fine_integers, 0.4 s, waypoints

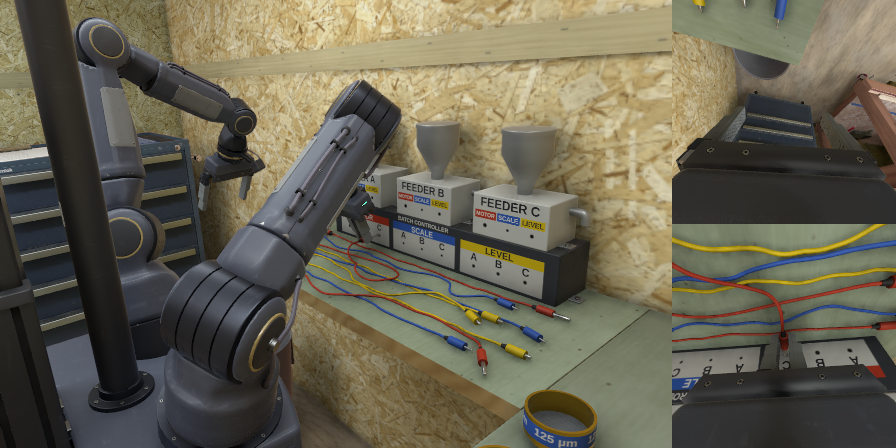R 552 141 818, 42 1 -91, -2 100 0, 12. L 345 433 896, -9 41 -91, -98 -19 0, 110. Base. Camera -126 -678 1180, 56 77 -30, 80 -60 -5
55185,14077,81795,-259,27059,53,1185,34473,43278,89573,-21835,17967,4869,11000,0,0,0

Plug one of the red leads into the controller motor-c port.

56948,14069,81695,-257,27055,57,47,34469,43283,89573,-21735,18047,4849,11000,-7,-3,0
